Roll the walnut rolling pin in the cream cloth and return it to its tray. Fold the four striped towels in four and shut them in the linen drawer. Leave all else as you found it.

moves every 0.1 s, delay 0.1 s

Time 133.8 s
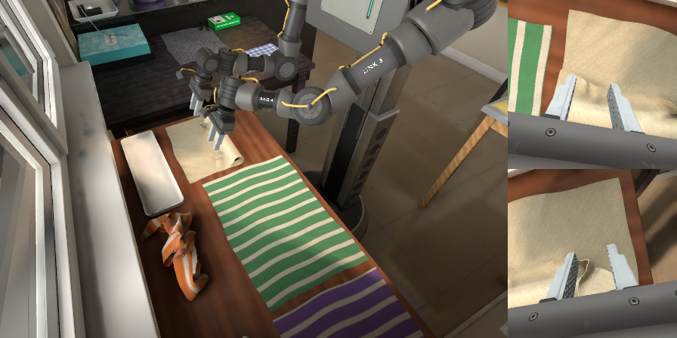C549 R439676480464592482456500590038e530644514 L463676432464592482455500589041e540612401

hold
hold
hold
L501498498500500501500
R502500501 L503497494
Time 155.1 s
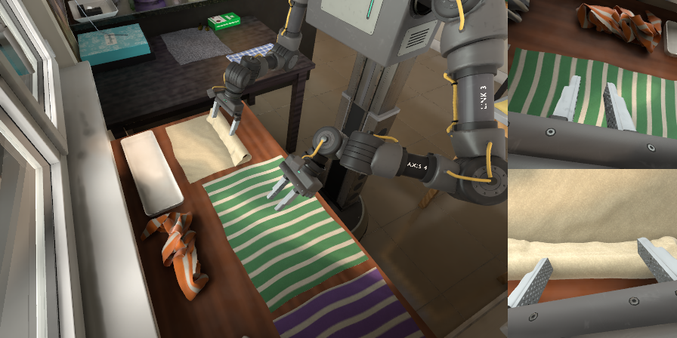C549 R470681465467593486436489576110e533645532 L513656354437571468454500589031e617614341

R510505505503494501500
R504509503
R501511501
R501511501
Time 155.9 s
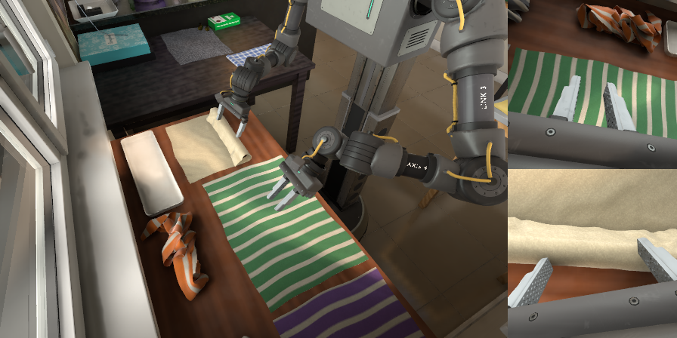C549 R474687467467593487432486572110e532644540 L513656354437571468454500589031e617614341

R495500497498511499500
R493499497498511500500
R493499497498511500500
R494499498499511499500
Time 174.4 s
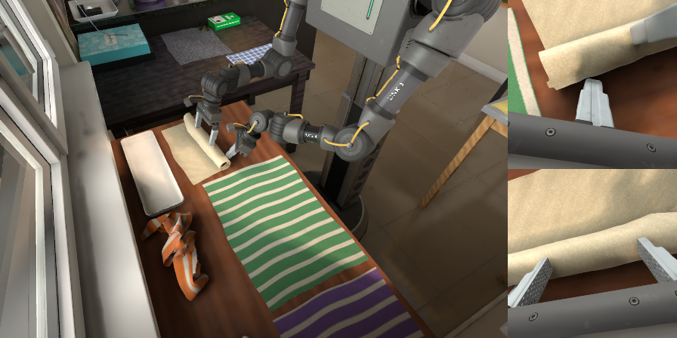C549 R450687455471594481445500584110e524644516 L474694435439579500500499600000e572635392

R491499494 L495500498
R491499494 L495500497
R491499494 L495500496
R491500494 L495500496
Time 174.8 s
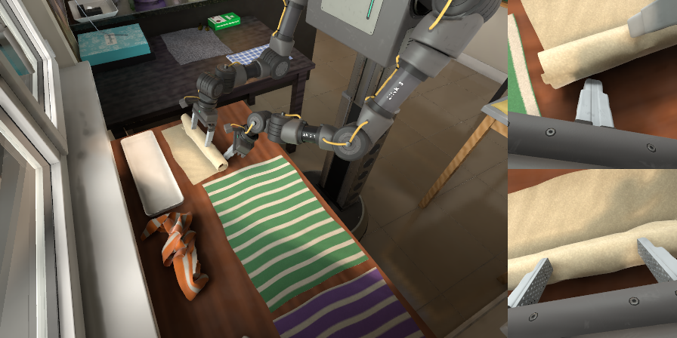C549 R447686453471594481445500584110e521642514 L472694434439579501500499600000e570634392

R491501494 L495500497
R491501495 L496499497
R491501495 L496500497
R492502495 L495500497
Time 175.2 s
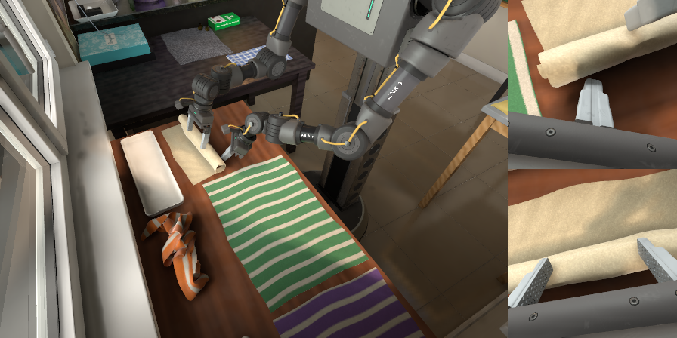C549 R443686451471594482445500584110e517641511 L470694432439579501500499600000e569634393

R491502494 L494500497
R493502495 L496499497
L498500498
R499498499
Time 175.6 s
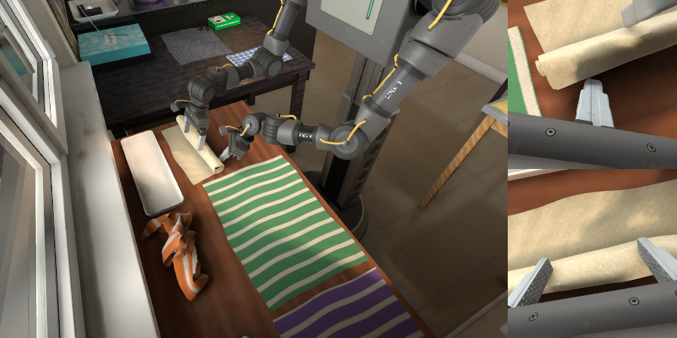C549 R440687449471594482445500584110e514640510 L468694431439579501500499600000e568633393

R500495500
R500492500
R500492500
R503493501
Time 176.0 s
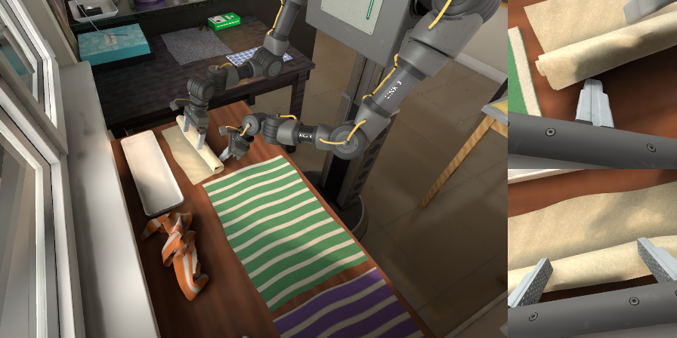C549 R440685449471594481445500584110e514639509 L468694431439579501500499600000e568633393

R507496504
R510498506
R511498507
R511500507
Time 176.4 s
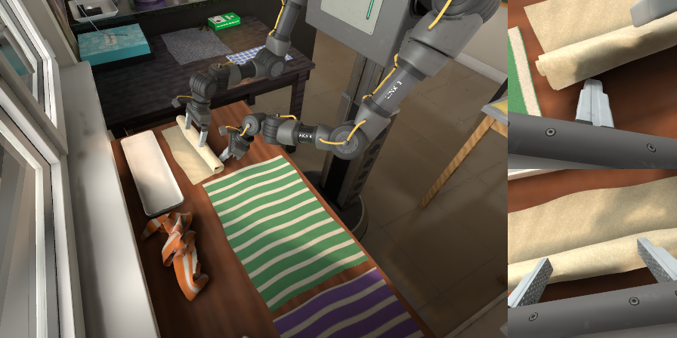C549 R443684450471594481445500584110e516640510 L468694431439579501500499600000e568633393

R511502507
R511504507
R511503507
R508503506
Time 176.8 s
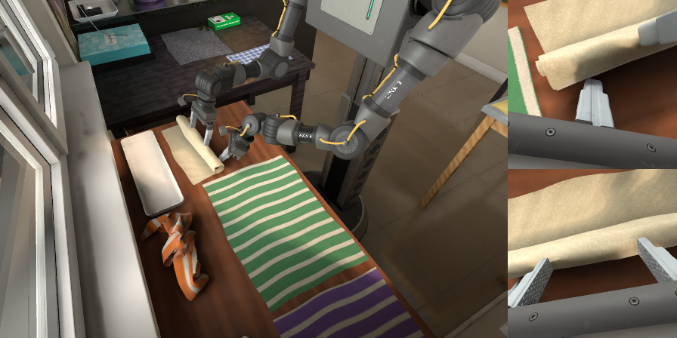C549 R447684453471594481445500584110e521642512 L468694431439579501500499600000e568633393

hold
R501500501
hold
hold
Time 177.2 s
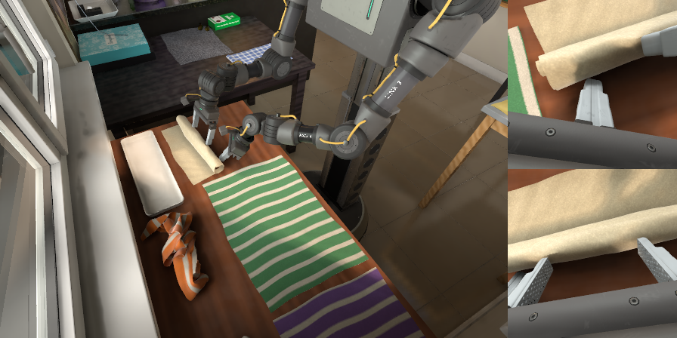C549 R448685455471594481445500584110e523643514 L468694431439579501500499600000e568633393

R502505501 L502500501
R504510502 L503500502499500501500
R503511502 L504500502
R501507500 L503499502
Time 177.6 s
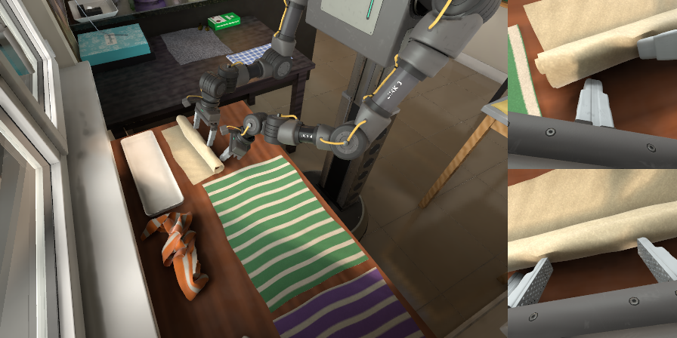C549 R449687455471594481445500584110e523643515 L469694431438579500500500600000e568634393

R496503497 L500499500
R493500495 L497500498
R490498494 L495500497
R490499494 L495500497
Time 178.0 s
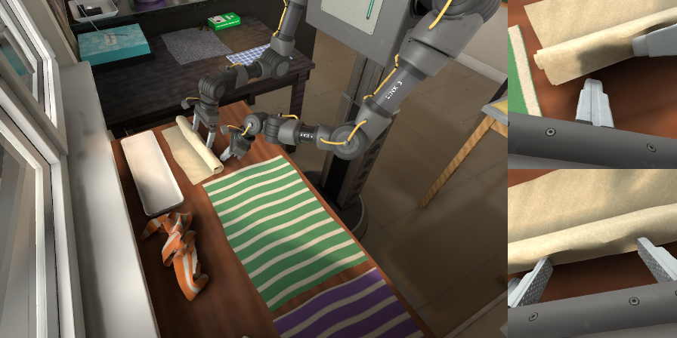C549 R448688454471594481445500584110e522643515 L469694431438578500500500600000e568634393

R490498494 L495500497
R491498494 L495500496
R491498494 L495500497
R490498494 L495500497
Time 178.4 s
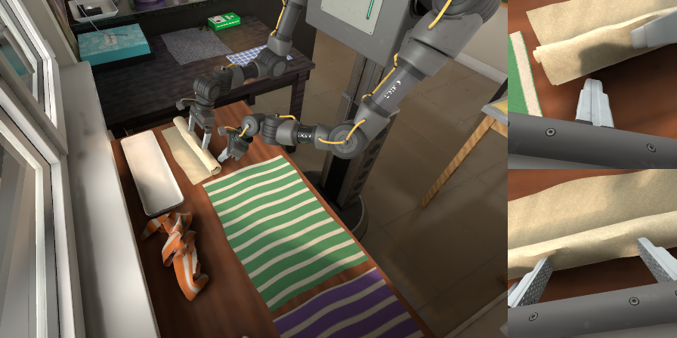C549 R444688451471594481445500584110e518641512 L467694430438578500500500600000e567633393

R490498494 L495500497
R490498494 L495499497
R490498493 L494499497
R491498494 L495500497
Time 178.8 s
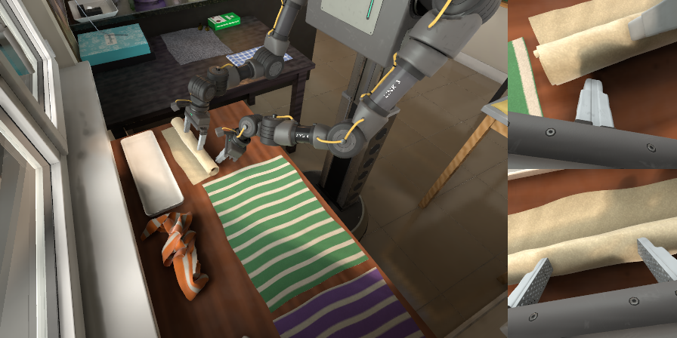C549 R440687449472594481445500584110e514640510 L465694429438578500500500600000e566632393

R491499494 L495500496
R491500494 L495500496
R491500494 L494499496
R491500494 L495500497
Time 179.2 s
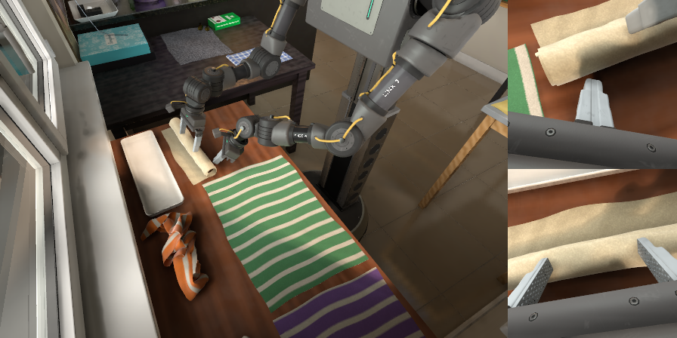C549 R436686446471594481445500584110e511638507 L463694427438578500500500600000e564631393

R491500494 L495500497e494496499
R490501494 L495500497
R491502494 L495500496
R492502495 L496500497
